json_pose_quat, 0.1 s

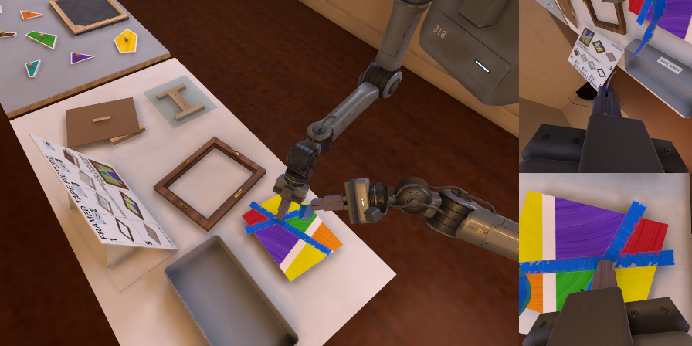R 455 -10 40, 39 32 -86, 64 -77 0, 0. L 438 111 283, 78 -45 -44, 9 77 -63, 1. Base. Camera 743 437 960, -25 -54 -80, -93 36 4
{"right": {"position": [0.455, -0.010, 0.040], "rotation": [0.089, -0.908, -0.327, -0.248], "gripper": 0.000}, "left": {"position": [0.438, 0.111, 0.283], "rotation": [0.423, -0.105, 0.842, -0.319], "gripper": 0.001}, "base": [0.000, 0.000, 0.000]}

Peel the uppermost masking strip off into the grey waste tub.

{"right": {"position": [0.452, -0.012, 0.034], "rotation": [0.088, -0.909, -0.327, -0.243]}, "left": {"position": [0.485, 0.140, 0.289], "rotation": [0.438, -0.146, 0.836, -0.298], "gripper": 0.000}}
